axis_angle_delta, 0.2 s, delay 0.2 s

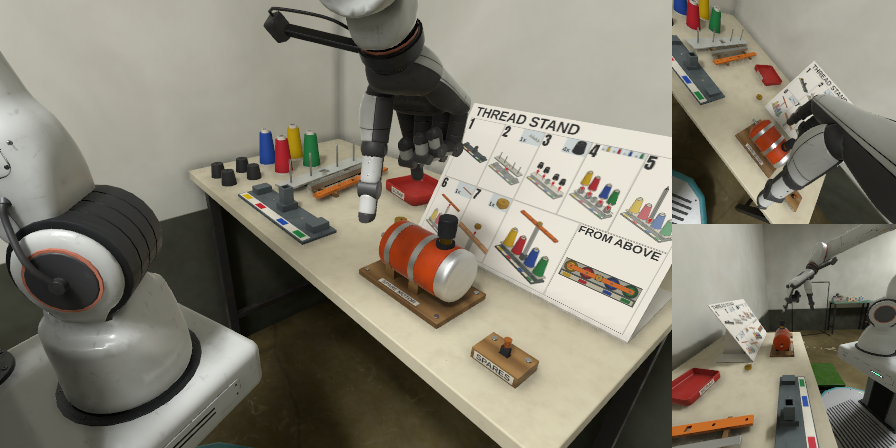R 366 -220 219, 0 0 -100, 100 0 0, 99, tips 21 -16 175, 22 148 176, 9 62 106, -14 57 94, -30 56 85. Base. Camera -114 -430 431, 75 48 -46, 54 -84 -1

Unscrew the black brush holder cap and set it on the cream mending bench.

position: 4.6 -3.3 -0.5; rotation: 0.00 0.00 -1.00 9.2; gripper: 7.3; thumb: 0.0 1.6 0.2; index: 0.0 -2.5 0.2; middle: 0.0 0.0 0.0; ring: 0.0 0.1 0.0; little: 0.0 -0.1 0.0
base: 0.0 0.0 0.0
